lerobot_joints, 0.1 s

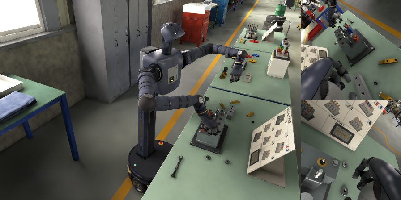R joints 93 52 -102 119 51 -68 75, 529 -185 989, -1 -1 -100, 100 3 -1, 25, tips 17 19 106, 16 75 108, 6 43 75, -10 40 66, -21 39 60. L joints 112 85 -104 103 126 -78 -61, 420 369 1088, 0 0 -100, -21 98 0, 11, tips 18 -29 106, 17 -66 108, 7 -44 74, -9 -41 66, -21 -39 59. Torso joints 730. Base. Camera 883 -1178 1823, -54 66 -53, 76 65 3
{"right_j1.pos": 92.8, "right_j2.pos": 52.2, "right_j3.pos": -102.0, "right_j4.pos": 118.7, "right_j5.pos": 51.3, "right_j6.pos": -68.0, "right_j7.pos": 74.5, "right_grip.pos": 26, "right_thumb_x.pos": 16.8, "right_thumb_y.pos": 19.4, "right_thumb_z.pos": 106.3, "right_index_x.pos": 16.5, "right_index_y.pos": 74.7, "right_index_z.pos": 107.7, "right_middle_x.pos": 6.4, "right_middle_y.pos": 43.4, "right_middle_z.pos": 74.6, "right_ring_x.pos": -9.6, "right_ring_y.pos": 39.8, "right_ring_z.pos": 66.2, "right_little_x.pos": -21.3, "right_little_y.pos": 39.0, "right_little_z.pos": 59.8, "left_j1.pos": 111.6, "left_j2.pos": 85.2, "left_j3.pos": -104.0, "left_j4.pos": 103.3, "left_j5.pos": 125.8, "left_j6.pos": -78.5, "left_j7.pos": -61.2, "left_grip.pos": 12, "left_thumb_x.pos": 17.6, "left_thumb_y.pos": -28.7, "left_thumb_z.pos": 106.0, "left_index_x.pos": 17.5, "left_index_y.pos": -66.0, "left_index_z.pos": 107.8, "left_middle_x.pos": 6.6, "left_middle_y.pos": -43.8, "left_middle_z.pos": 74.3, "left_ring_x.pos": -9.5, "left_ring_y.pos": -40.6, "left_ring_z.pos": 65.7, "left_little_x.pos": -21.3, "left_little_y.pos": -38.6, "left_little_z.pos": 59.2, "t1.pos": 730.1, "forward.pos": 0.0, "left.pos": 0.0, "turn_left.pos": 0.0}

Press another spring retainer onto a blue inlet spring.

{"right_j1.pos": 90.8, "right_j2.pos": 56.4, "right_j3.pos": -105.6, "right_j4.pos": 109.1, "right_j5.pos": 57.5, "right_j6.pos": -48.1, "right_j7.pos": 49.0, "right_grip.pos": 26, "right_thumb_x.pos": 16.7, "right_thumb_y.pos": 19.2, "right_thumb_z.pos": 106.3, "right_index_x.pos": 16.5, "right_index_y.pos": 74.8, "right_index_z.pos": 107.6, "right_middle_x.pos": 6.4, "right_middle_y.pos": 43.5, "right_middle_z.pos": 74.7, "right_ring_x.pos": -9.6, "right_ring_y.pos": 39.8, "right_ring_z.pos": 66.3, "right_little_x.pos": -21.1, "right_little_y.pos": 39.1, "right_little_z.pos": 59.8, "left_j1.pos": 111.8, "left_j2.pos": 85.1, "left_j3.pos": -103.9, "left_j4.pos": 103.3, "left_j5.pos": 125.8, "left_j6.pos": -78.7, "left_j7.pos": -61.0, "left_grip.pos": 12, "left_thumb_x.pos": 17.7, "left_thumb_y.pos": -28.5, "left_thumb_z.pos": 105.9, "left_index_x.pos": 16.9, "left_index_y.pos": -66.3, "left_index_z.pos": 108.2, "left_middle_x.pos": 6.6, "left_middle_y.pos": -43.8, "left_middle_z.pos": 74.0, "left_ring_x.pos": -9.5, "left_ring_y.pos": -40.3, "left_ring_z.pos": 65.3, "left_little_x.pos": -21.1, "left_little_y.pos": -38.6, "left_little_z.pos": 59.2, "t1.pos": 729.2, "forward.pos": 0.0, "left.pos": 0.0, "turn_left.pos": 0.0}
